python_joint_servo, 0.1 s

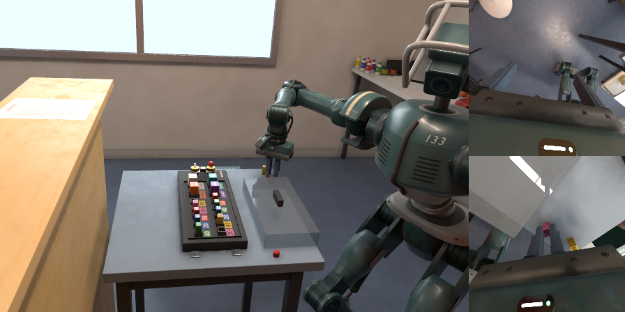R joints 72 90 -70 135 -88 91 14, 294 -341 30, 0 0 -100, 52 -86 0, 13. L joints -11 126 26 92 126 -99 17, 392 408 261, 0 0 -100, 0 -100 0, 110. Torso joints 254. Base. Camera 1067 557 620, -52 -75 -41, -84 54 6
right.servo_j([1.250, 1.579, -1.217, 2.361, -1.542, 1.592, 0.240])
right.gripper.move(0.013)
left.servo_j([-0.201, 2.192, 0.460, 1.598, 2.192, -1.731, 0.288])
left.gripper.move(0.110)
torso.move(0.254)
base.move(0.000, 0.000, 0.000)

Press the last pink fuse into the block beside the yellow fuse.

right.gripper.move(0.000)
